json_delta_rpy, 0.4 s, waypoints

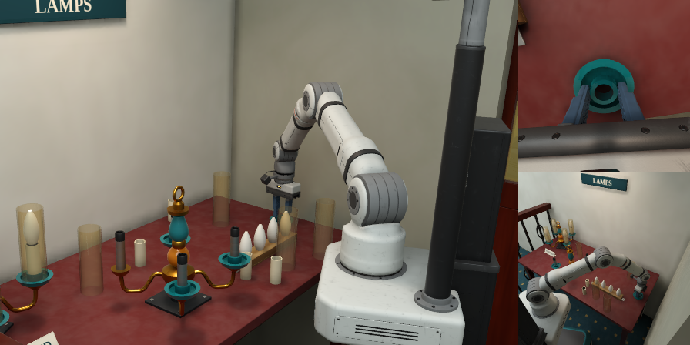R 353 -601 27, 0 0 -100, 87 -50 0, 36. Camera 92 1384 809, 16 -94 -30, -98 -18 4

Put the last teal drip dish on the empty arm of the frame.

{"arm": {"position": {"x": 1.1, "y": 3.0, "z": 19.2}, "grip": 0.28}}
